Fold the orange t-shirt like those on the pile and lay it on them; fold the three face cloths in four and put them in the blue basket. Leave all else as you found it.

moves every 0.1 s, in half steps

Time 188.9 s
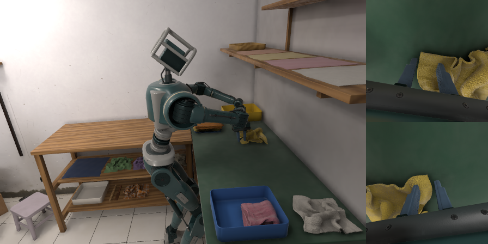C521 R584675598508600501401508490030e562608526 L591678641507600497590492456040e521597665

R500512500 L500506500498498501500
R498510501 L499506498
R498506501 L500504500500500500500
R500502500
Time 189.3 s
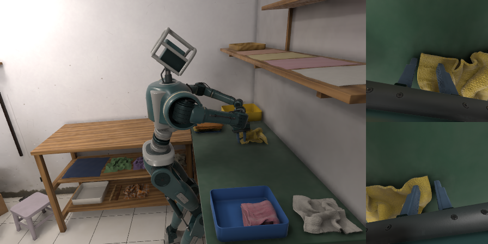C521 R584677598508600501401508490030e561609526 L591679641507600496590492457040e521598664

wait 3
R500502500 L501502497
R500506500 L501506497
R500508500 L500508500
R500506500 L501506502500500500497
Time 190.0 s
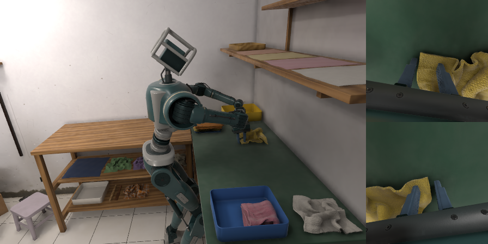C521 R584678598508600501401508490030e561609526 L591680641507600496590492457040e521599664

R500506500 L500506500
R503506501 L500508500
R503506501
R500506500
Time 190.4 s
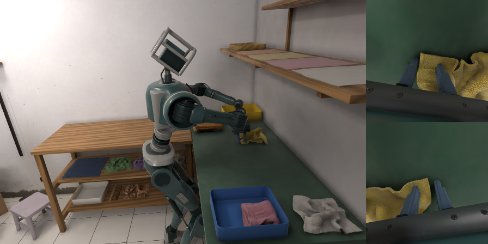C521 R584679598508600501401508490029e561610527 L591680641507600496590492457037e521599664

R500506500
hold
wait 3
R502506499500500500497 L500508500500500500496
R503506501
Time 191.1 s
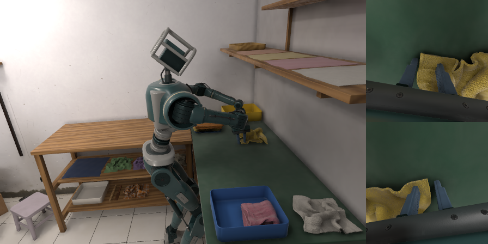C521 R584679598509600501401509490029e561610526 L591680641507600497590492457037e521599664

R503506501499500503495 L502508499500500500490
R502508499499500503500 L504508498
R500508500501500502495 L502508499498500501497
R502506499
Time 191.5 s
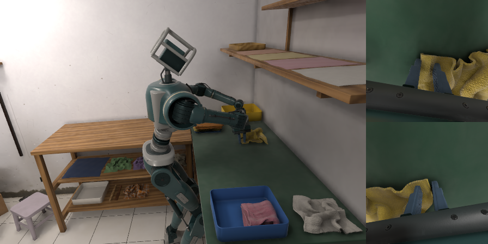C521 R585679598509600501401509490020e561610527 L592680640508600496590491457024e521599663

R500506500499500503497 L502508499501500502496
R500508500
R502508499500500500496 L502508499501500502495
hold
